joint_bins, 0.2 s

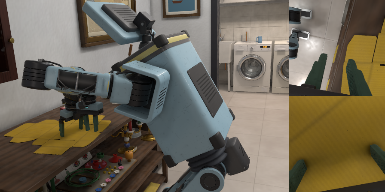R joints 108 8 -90 79 -111 86 -94, 557 5 816, 18 -5 -98, -25 -97 0, 109. L joints 135 31 -110 128 -86 73 3, 367 104 882, 0 1 -100, 100 -1 0, 34. Torso joints 376. Base. Camera -366 1176 1344, 39 -89 -25, -92 -39 -5

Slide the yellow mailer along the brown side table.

128 128 128 128 128 128 128 255 128 128 128 128 128 128 128 79 128 128 128 128
